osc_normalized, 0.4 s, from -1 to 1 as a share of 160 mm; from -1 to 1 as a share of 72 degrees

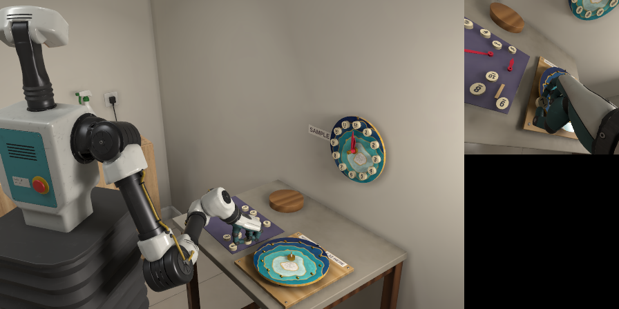R 328 -409 864, 1 1 -100, 67 -74 0, 12, tips 18 28 107, 17 65 108, 7 45 62, -10 42 56, -22 42 51. Base. Camera -821 -797 1729, 85 32 -41, 34 -94 -4

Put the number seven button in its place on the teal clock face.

[-0.209, -0.249, 0.063, 0.003, 0.002, -0.442, 1.00, 0.000, 0.000, 0.000, 0.000, 0.000, 0.000, 0.000, 0.000, 0.000, 0.000, 0.000, 0.000, 0.000, 0.000, 0.000, 0.000, 0.000, 0.000]
